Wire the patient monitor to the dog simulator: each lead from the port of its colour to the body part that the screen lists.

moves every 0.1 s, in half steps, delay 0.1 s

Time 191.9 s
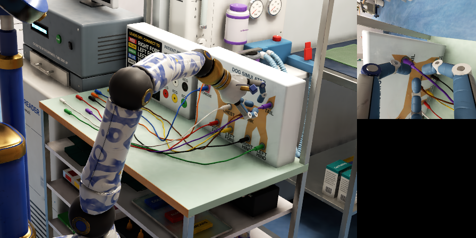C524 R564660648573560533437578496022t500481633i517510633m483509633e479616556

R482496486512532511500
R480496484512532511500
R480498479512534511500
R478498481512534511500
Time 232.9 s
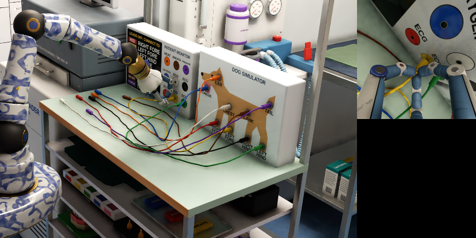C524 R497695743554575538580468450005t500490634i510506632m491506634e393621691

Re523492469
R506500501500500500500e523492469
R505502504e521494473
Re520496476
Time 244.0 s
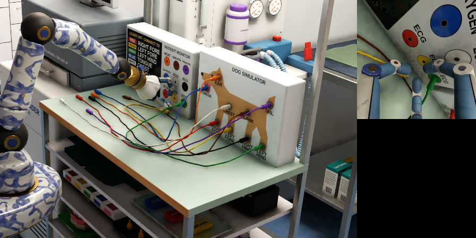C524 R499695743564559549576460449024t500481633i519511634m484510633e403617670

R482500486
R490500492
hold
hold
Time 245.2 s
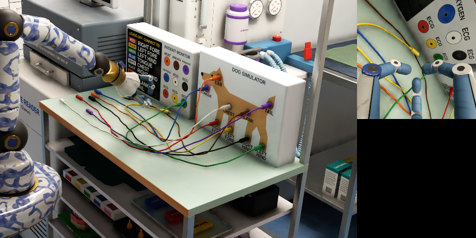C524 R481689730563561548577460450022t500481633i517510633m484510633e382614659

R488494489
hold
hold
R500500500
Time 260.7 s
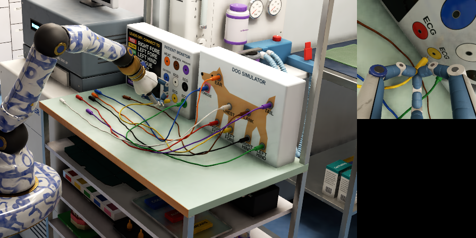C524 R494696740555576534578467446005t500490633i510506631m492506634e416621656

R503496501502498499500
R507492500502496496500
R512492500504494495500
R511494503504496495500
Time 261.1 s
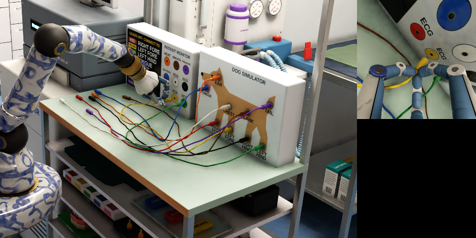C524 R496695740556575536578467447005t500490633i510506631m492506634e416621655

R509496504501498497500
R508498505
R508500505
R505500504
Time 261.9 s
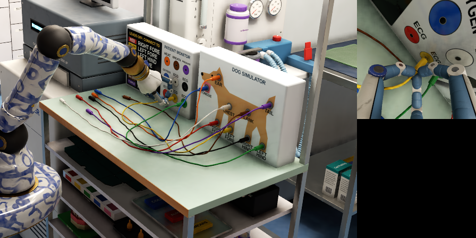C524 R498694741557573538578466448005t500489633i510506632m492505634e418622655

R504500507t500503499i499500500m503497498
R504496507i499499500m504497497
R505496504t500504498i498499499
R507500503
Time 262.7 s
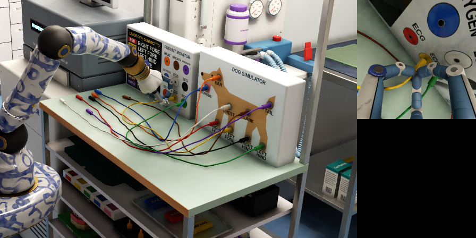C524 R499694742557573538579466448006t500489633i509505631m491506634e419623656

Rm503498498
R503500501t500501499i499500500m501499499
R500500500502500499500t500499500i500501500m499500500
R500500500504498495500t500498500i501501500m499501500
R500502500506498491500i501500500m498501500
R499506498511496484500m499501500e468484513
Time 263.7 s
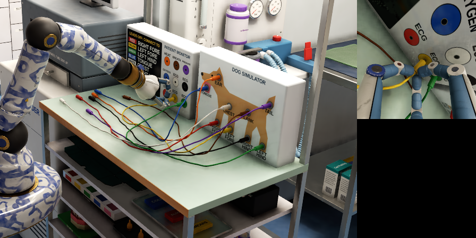C524 R499695742565559549575459449009t500487633i510505631m489507634e409618660

Rt500501499i501501501m499500499
hold
Rt500504499i499499501m504498499
Rt500505500i497498501m505497500
R500500500t500505500i496498500
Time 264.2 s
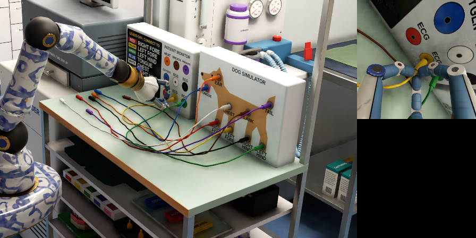C524 R498695742565558550575459449008t500488632i510506632m489506633e408618661

Rt500500499i499500500m501499499
Rt500505496i494496495m507496494
Rt500509493i489494491m512493490
Rt500512492i486492489m516491487
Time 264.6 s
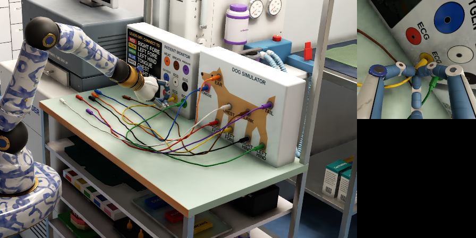C524 R498695742565557550575459449005t500489633i508505633m491505634e408618661

Rt500510494i491495494m513492490
Rt500508495i494496496m511492492
Rt500509494i493496494m512492490
Rt500510493i491495493m514491489
Rt500511492i490494491m515490487
Ri490494492
hold
R504496502
R504494502
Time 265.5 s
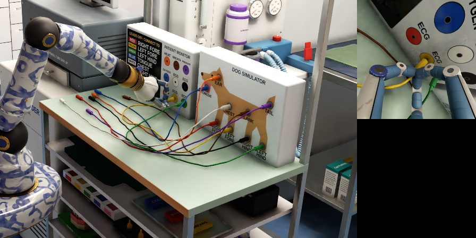C524 R498695742565558550575459449001t500490633i504503630m492506634e408618661

R507494503
R509496504
R510498505e513504494
R511500507
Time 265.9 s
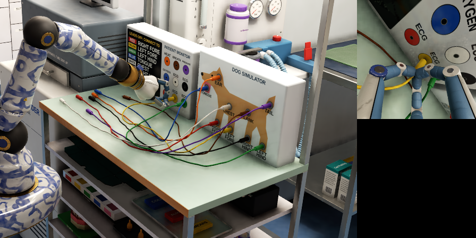C524 R499694742565558550575459449001t500490633i504503630m491506634e407618662

R514502508
R514502510
hold
hold
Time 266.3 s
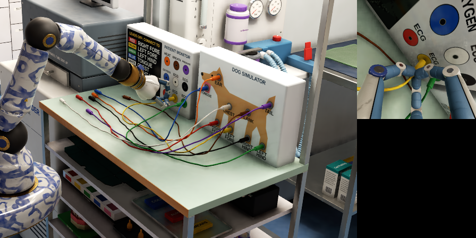C524 R499694742565558549575459449001t500489633i504502630m491505633e409619661

hold
hold
hold
R509502506
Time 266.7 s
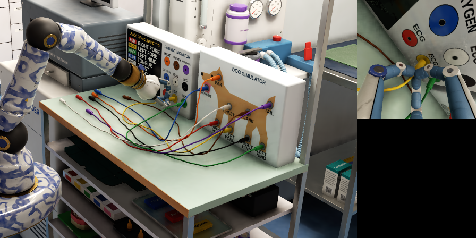C524 R500694743565558549575459449001t500489633i504502630m491505633e409619661

hold
hold
R509500506
R511500510
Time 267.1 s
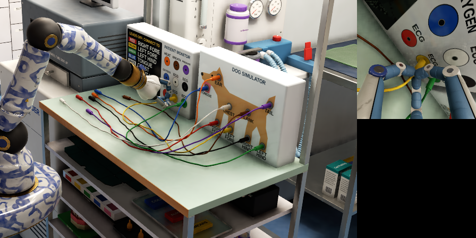C524 R500694743565558549575459449001t500489633i504502630m491505633e410619661

R514502510e520506494
R516502511e522508493
Re518506498
R515502512
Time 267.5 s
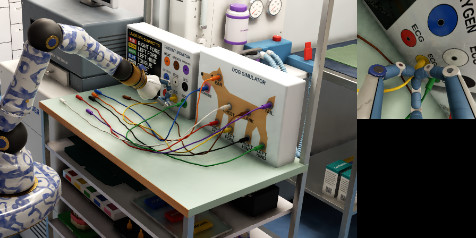C524 R500694743565558549576459449001t500489633i504502629m491505633e411619661

hold
hold
R511502510t500510494i494497496m513493491
R506500506t500509495i496498497m511494493
R501500502t500508496i497499498m509495494
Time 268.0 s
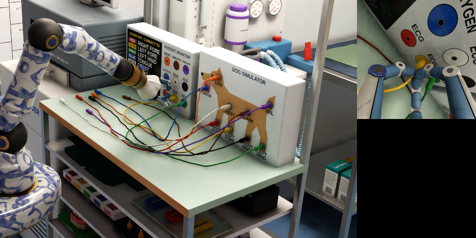C524 R500694743565558549575459449001t500489633i504502629m491505633e411619661

R496500498t500507496i498499499m508496495
Rt500506497i499500500m507496496
Rt500504497i500500501m506497496
Rt500504498m505497497
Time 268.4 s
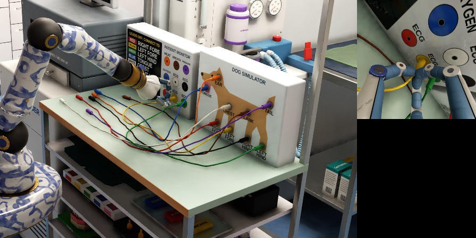C524 R500694743565558550575459449001t500490633i504503630m491506634e410619660

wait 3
Rt500502498i501500500m504497497
Rt500498499i505503501m499500498
Rt500493499i510505501m494503498
Rt500491500i511506502m492504499
Rt500492500i508504501
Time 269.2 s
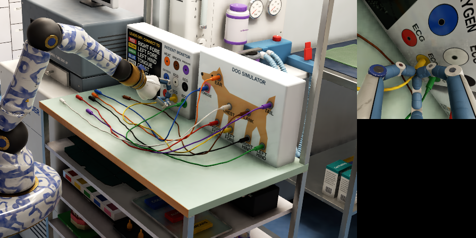C524 R500694742565558549575459449006t500488633i509505632m490506632e410619660

Rt500496500
Rt500499499
hold
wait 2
R496498498
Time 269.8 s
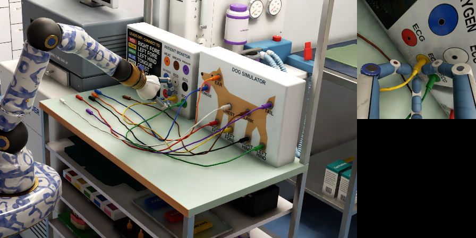C524 R500694742565558550575459449022t500481632i516509633m484510633e410619660

R492496495
R489492493
R485492491500498500500
R479492489498492501500e478494490
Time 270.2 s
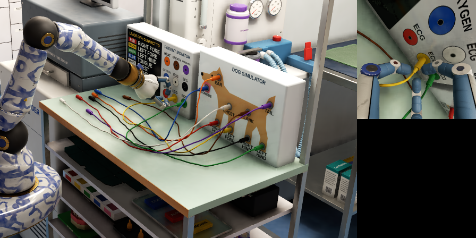C524 R498693741565558550575459449022t500481632i516509633m483510633e407618660

R478490490497486499500e485496479
R476490492494482499500e509504450
R470490493493474500500e540518406
R461482494492468503500e560538377
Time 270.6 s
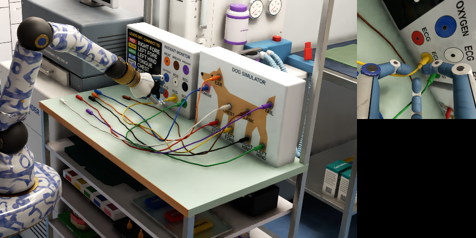C524 R493692740560559553580457457022t500481632i516509633m483510633e405617655

R451478497491466501500e567552378
R447480502491464501500e566560398
R448486507491464501500e562562421
R445490511491464501500
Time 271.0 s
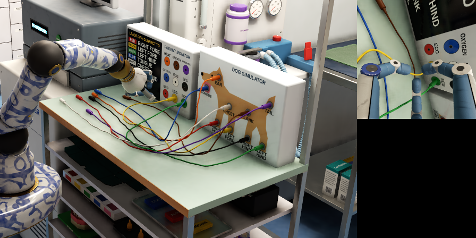C524 R481688739543564563588456484022t500481632i516509633m483510633e417626631

R445492513491464501500
R446494515489464502500
R446498520489466502500
R446500522489466502500
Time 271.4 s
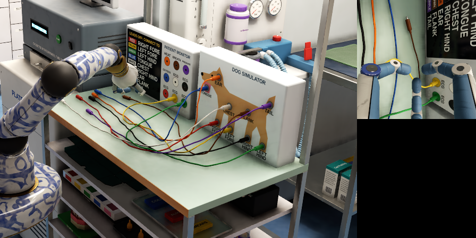C524 R468686742526569567589456511022t500481632i516509633m483510633e427637622

R447500524489466502500
R449500525489466502500
R449504525489466502500
R450506526491466501500e543526535
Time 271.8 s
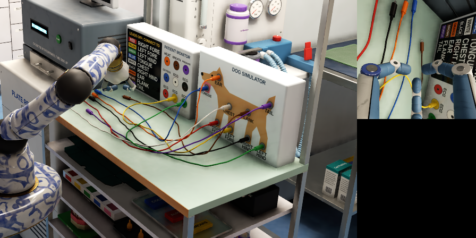C524 R456686747508575566583459537022t500481632i516509633m483510633e436643625

R450508526491466501500e542526540
R451510528489466502500
R451514528489466502500
R456516528491466501500
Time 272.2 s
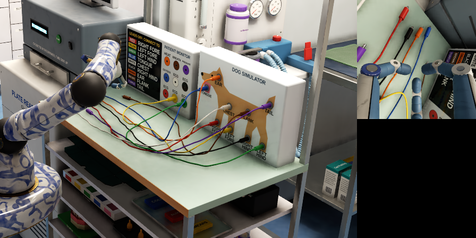C524 R444689753490580559571464561022t500481632i516509633m483510633e445648634

R462518526491466501500
R465522524489466502500
R472522520488466500500
R479522515490468499500
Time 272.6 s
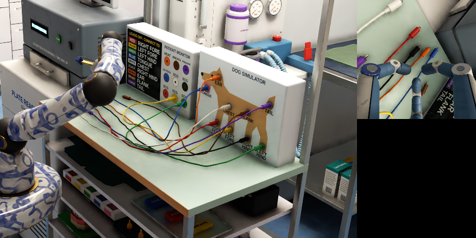C524 R436693759475584548552470580022t500481632i516509633m483510633e451653646

R485522514493474500500e519526545
R490520511494480501500
R494516506496486500500
R497510502
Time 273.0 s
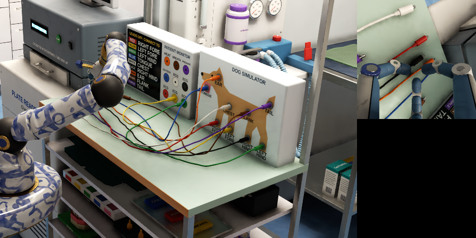C524 R432698761467586538536475590022t500481632i516509633m483510633e455658656

R498504501
hold
R500500500
hold
R500502500
R495508508
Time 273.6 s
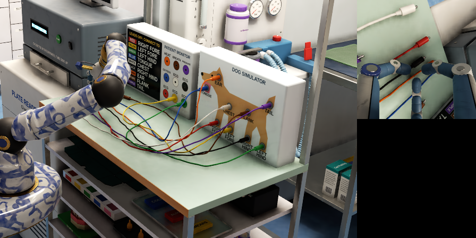C524 R432699761466587537535475590022t500481632i516509633m483510633e455658658

R491518513502498499500
R491530513
R494538509501498497500
R496534505502498496500
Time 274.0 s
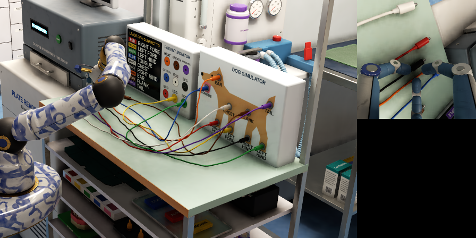C524 R431703763467587537534474590022t500481632i516509633m483510633e456659659

R498522501
R499512498
Rt500503501i497499500m502498500
Rt500504501i495498500m503497500
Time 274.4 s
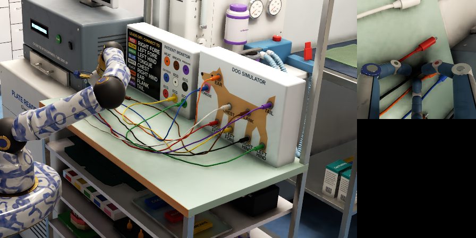C524 R430708764468587538533473591021t500482631i516509633m484510632e456660659

R503508501t500504501m503497500
Rt500504501i496497500m503497501
R503510501t500504500i496497500m503497500
Rm501499500
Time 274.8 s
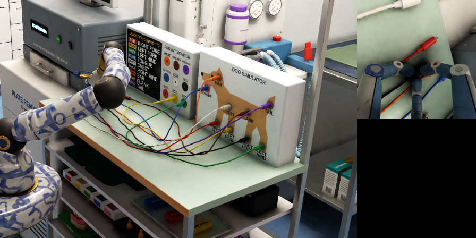C524 R430708764468587538533473591014t500486632i513508632m487508632e456660659

Rm499500500
R502510499t500499501i497498501
hold
R503508501t500504498i495497498m506496496
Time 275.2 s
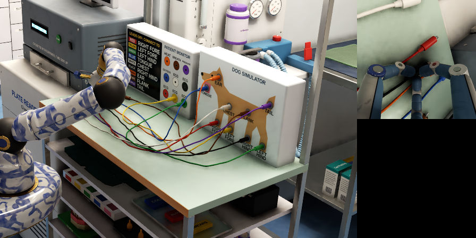C524 R430708764468587538533473590011t500488632i512507631m488508633e456660659

R503506501t500512492i485491489m517490487e503508501
R500504500t500519485i478487479m524485476e503508501
R500500500t500519484i480488481m524485476
R500492500t500516487i485491488m520486480
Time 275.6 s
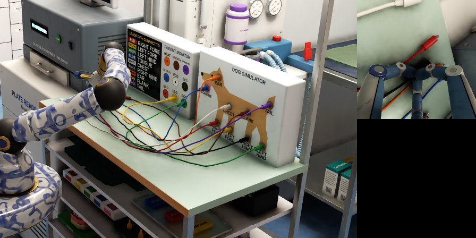C524 R431708763468587538533473590001t500491631i505503626m492507631e457661659

R501486502t500514490i488493491m517488484
R498482501t500510493i492495495m513490489
R498478501t500507496i496497499m509493493
R500478500t500506497i498498500m507494495
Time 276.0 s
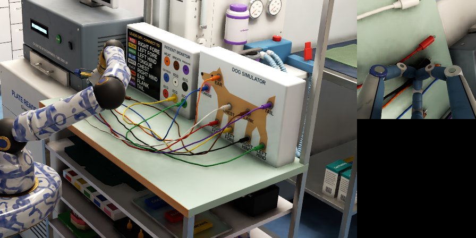C524 R431705763468587538533473591000t500491632i505503627m492507632e456660659

R502480499t500505497i499499500m505495496
Rt500504498i500500501m504496497
R500496500t500503499i501500502m503496498
Ri502501502m502497498
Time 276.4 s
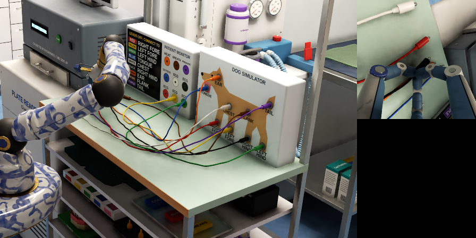C524 R431701763468587538533473590001t500491632i505504629m492507632e455658659

hold
R500498500500502500500
R500492500500506500500t500502498i501500501m502497498
R500482500502512499500t500502499
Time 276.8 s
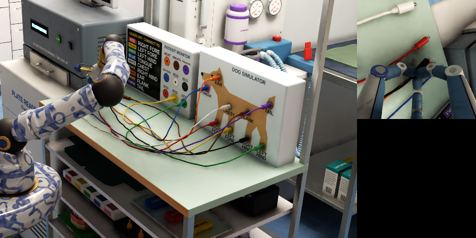C524 R431701763468587538533473590002t500491633i506504630m491507633e455658659

R502470496504522500500i502500502m502497499
R506460491504530500500e482468467
R515454486506534501500
R523450481506536501500
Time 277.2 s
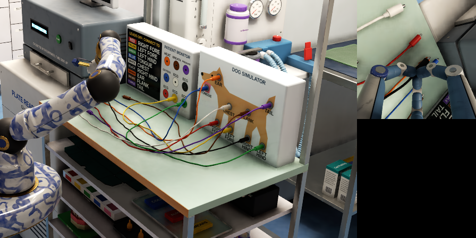C524 R432695763475586544547471583003t500491634i507504631m491506634e452653654

R533450470503536501500
R544454461504536500500
R551462454506536501500e468480437
R554468450506536501500e470486441
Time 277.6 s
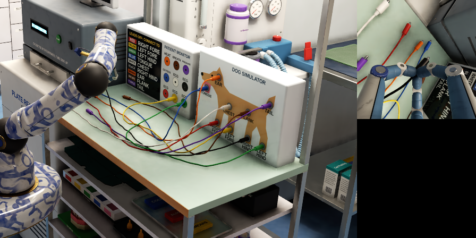C524 R439684757488584553568468566003t500491634i508504632m491506634e444644643

R556476451504536500500e467486443
R558482450504536500500e464486447
R558486450503536501500e463488452
R558490450503536501500e462488458
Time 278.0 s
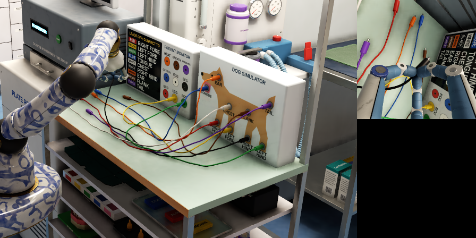C524 R452678745503582558584466543003t500491634i508504632m491506634e437641630

R561492450504538500500e464488461
R562494452504538500500
R563498454504536500500
R565500457504536500500
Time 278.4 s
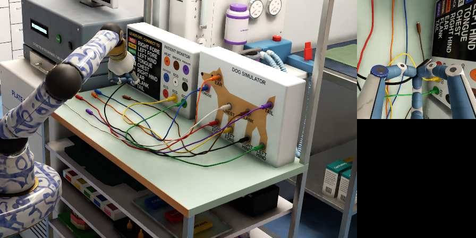C524 R466676734520580557592466516003t500491634i508504632m491506634e429639621

R568502462504536500500
R571506470504536500500
R573508480504538500500e487480520
R573508492504538500500
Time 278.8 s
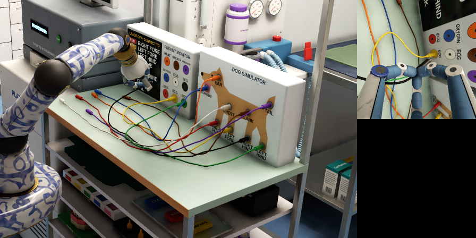C524 R481677726534578553593466489003t500491634i508504632m491506634e423635620

R567512505504536500500
R557512516504536500500
R544510522502532499500
R534508524502524499500
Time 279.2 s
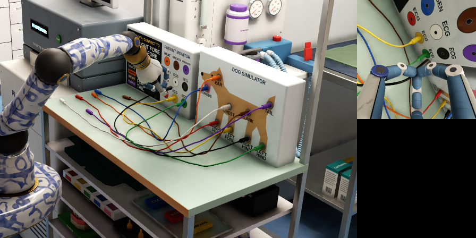C524 R497680726548576544587467462003t500491634i508504632m491506634e422630630

R524504520502514499500
R516504514502506499500
R507502507
R501500502
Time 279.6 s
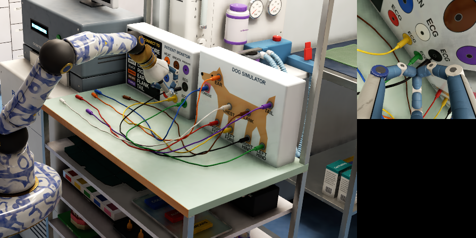C524 R503681729553576539582468452003t500491634i508504632m491506634e423627639

R498498501499500498500
hold
hold
R503500498500494500500
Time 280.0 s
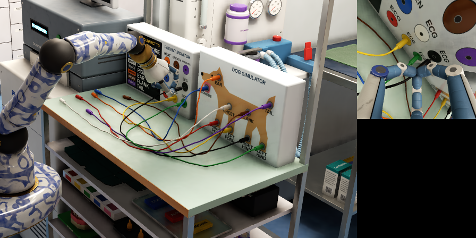C524 R503681730553575538581467452003t500491634i508504632m491506634e423627639

R505498497500488500500
R507496496500486500500
R508496497500488500500
R508498502501492502500
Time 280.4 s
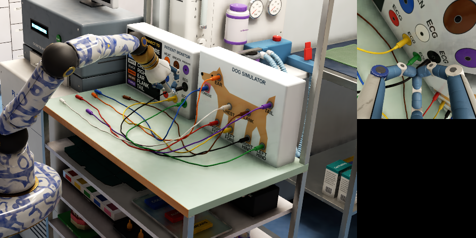C524 R504680729551576542584467458003t500491634i508504632m491506634e425630636

R506500506
R506500506
R506500506
R507500503
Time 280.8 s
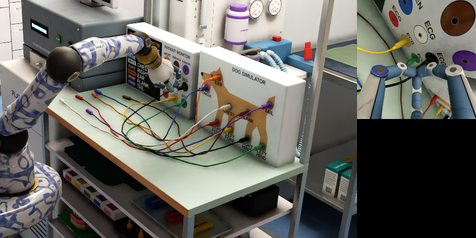C524 R505680730548576544586468461003t500491634i508504632m491506634e428632636

R506500501
R505502504e507506500
R504504507e508506502
R504500507
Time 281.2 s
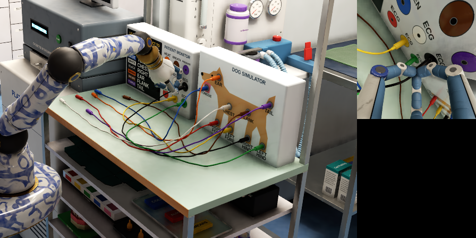C524 R506680730548576544586468461003t500491634i508504631m491505634e429632636

R504496507
hold
R506500501
hold
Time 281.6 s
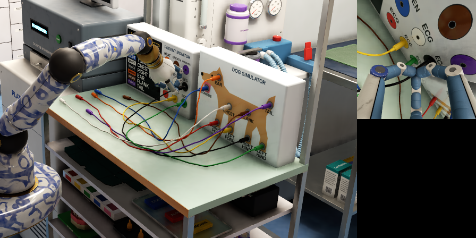C524 R506680731548576544586468460003t500490634i507504631m490505634e430633637

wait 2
Rt500502498m503499498
R500502500t500500498i502502501m501500498
R500502500502502496500t500498499i503502502m500501499
R500504500505502492500t500497499i503503502m499501499
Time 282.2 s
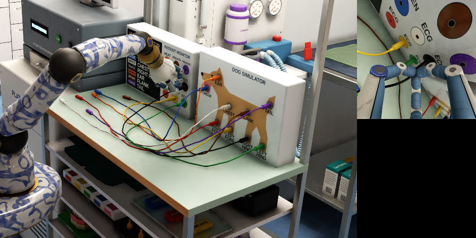C524 R506680731549576544586468460004t500490634i507504631m490505634e430633636

R500504500510504489500i504503502
R502504499514506484500i504503502
R499504498514508482500i503502502
R497504499514508484500
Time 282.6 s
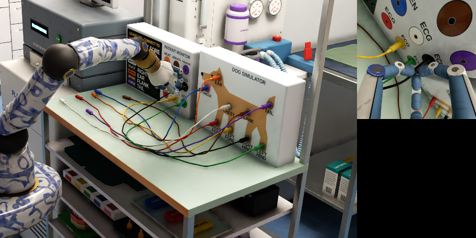C524 R507681731556568547581463455009t500487633i511506632m489506633e424629636

R499504498511504488500i500500501
R501504497507502493500i499499500e475484516
hold
hold
